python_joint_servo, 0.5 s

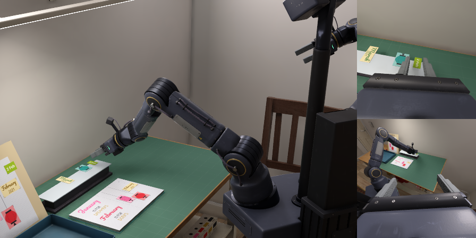R joints -8 -19 -15 95 36 86 103, 326 -201 504, 32 83 -47, 93 -36 0, 110. L joints 36 44 13 86 -127 35 -63, 608 553 101, 57 59 -57, 72 -70 -1, 34. Torso joints 510. Base. Camera -1284 1041 984, 85 -38 -35, -40 -91 2
right.servo_j([-0.140, -0.331, -0.263, 1.663, 0.626, 1.501, 1.798])
right.gripper.move(0.110)
left.servo_j([0.626, 0.771, 0.228, 1.509, -2.208, 0.618, -1.105])
left.gripper.move(0.034)
torso.move(0.510)
base.move(0.000, 0.000, 0.000)

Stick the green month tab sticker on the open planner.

right.servo_j([-0.140, -0.331, -0.263, 1.665, 0.625, 1.500, 1.797])
left.servo_j([0.685, 0.811, 0.242, 1.441, -2.324, 0.466, -1.115])
